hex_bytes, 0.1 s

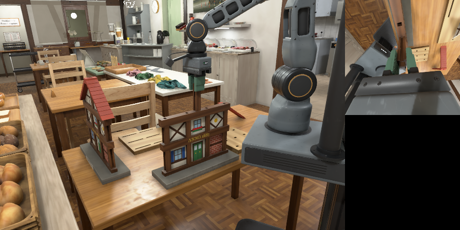R 77 195 844, 0 100 0, -53 0 85, 20. Base. Camera 521, -1 33 94, 100 4 0

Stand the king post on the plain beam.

8008008008008008009EB800800800
